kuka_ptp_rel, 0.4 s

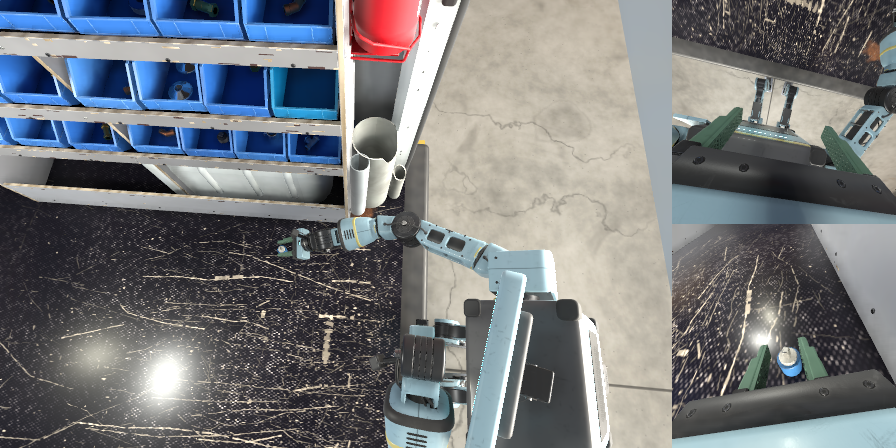R joints 96 32 -83 41 -118 6 -161, 805 -363 59, 85 11 -51, 13 -99 1, 39. L joints 159 3 -69 78 132 -115 93, 355 -30 577, -16 0 -99, 0 -100 0, 110. Torso joints 266. Camera 510 -45 1448, 6 -30 -95, -100 -9 -4

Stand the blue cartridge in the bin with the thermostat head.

R: PTP_REL {A1 0.56, A2 -0.22, A3 -1.34, A4 -0.51, A5 1.45, A6 -0.42, A7 -0.43}
R: GRIP(27.4)
